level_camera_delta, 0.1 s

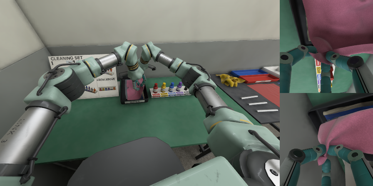R -16 385 650, -28 84 46, -69 16 -71, 14, tips 0 -8 146, 6 6 146, -25 14 146. L -1 386 487, 22 95 20, -60 -3 80, 15, tips 0 8 147, 25 -14 147, -8 -6 146. Base. Head -17 43. Camera 506, 0 69 73, 100 0 0

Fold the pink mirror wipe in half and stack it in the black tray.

R501501499500500500486t500504498i498496498m500500500 L501500500500500500485t500497499i500499500m504504498 B500500500 E500500
